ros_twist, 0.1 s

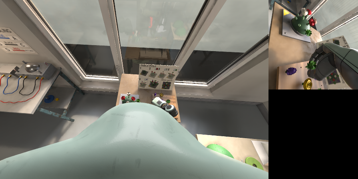R 414 -202 86, 20 -21 -96, 72 69 0, 32, tips 19 28 148, 31 79 150, 8 80 149, -14 50 68. Base. Camera 96 4 943, 49 3 -87, 6 -100 0

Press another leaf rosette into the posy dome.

twist: {linear: {x: 0.009, y: 0.000, z: 0.010}, angular: {x: 0.00, y: 0.00, z: 0.00}}
gripper: {position: 0.017}
thumb: {thumb_x: 0.000, thumb_y: 0.000, thumb_z: 0.000}
index: {index_x: 0.000, index_y: 0.000, index_z: 0.000}
middle: {middle_x: 0.000, middle_y: 0.000, middle_z: 0.000}
ring: {ring_x: 0.000, ring_y: 0.000, ring_z: 0.000}
cmd_vel: {linear: {x: 0.000, y: 0.000}, angular: {z: 0.00}}
